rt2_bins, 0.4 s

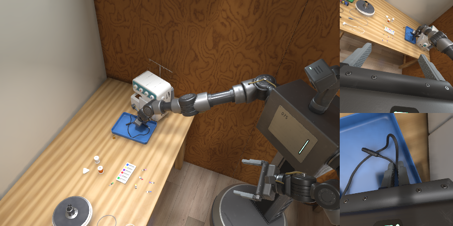R 580 -700 28, 4 -53 -85, -83 -49 26, 10. L 473 87 486, 45 -74 -51, -71 -64 29, 110. Base. Camera 958 385 1337, -34 -59 -73, -89 45 4

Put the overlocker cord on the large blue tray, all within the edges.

0 129 140 171 130 128 133 200 128 128 128 128 128 128 0 128 128 128
